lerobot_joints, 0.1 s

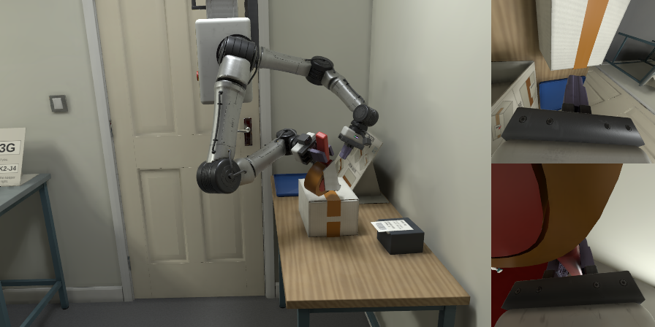R joints -17 29 -35 133 -77 -101 -72, 296 -317 340, 57 -82 -5, 73 47 50, 22. L joints 78 8 -115 75 111 -74 -31, 445 5 240, -47 2 -88, -88 3 47, 0. Torso joints 561. Base. Camera -1 -1539 680, 4 96 -28, 100 -5 -4
{"right_j1.pos": -17.1, "right_j2.pos": 29.2, "right_j3.pos": -34.8, "right_j4.pos": 133.5, "right_j5.pos": -76.9, "right_j6.pos": -101.1, "right_j7.pos": -71.5, "right_grip.pos": 23, "left_j1.pos": 78.1, "left_j2.pos": 8.5, "left_j3.pos": -114.7, "left_j4.pos": 75.5, "left_j5.pos": 111.2, "left_j6.pos": -74.3, "left_j7.pos": -31.4, "left_grip.pos": 0, "t1.pos": 561.4, "forward.pos": 0.0, "left.pos": 0.0, "turn_left.pos": 0.0}

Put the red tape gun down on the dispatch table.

{"right_j1.pos": -22.9, "right_j2.pos": 20.5, "right_j3.pos": -20.7, "right_j4.pos": 130.6, "right_j5.pos": -69.6, "right_j6.pos": -97.0, "right_j7.pos": -64.2, "right_grip.pos": 0, "left_j1.pos": 78.1, "left_j2.pos": 8.4, "left_j3.pos": -114.7, "left_j4.pos": 75.3, "left_j5.pos": 111.2, "left_j6.pos": -74.3, "left_j7.pos": -31.5, "left_grip.pos": 0, "t1.pos": 561.7, "forward.pos": -0.1, "left.pos": 0.0, "turn_left.pos": 0.0}
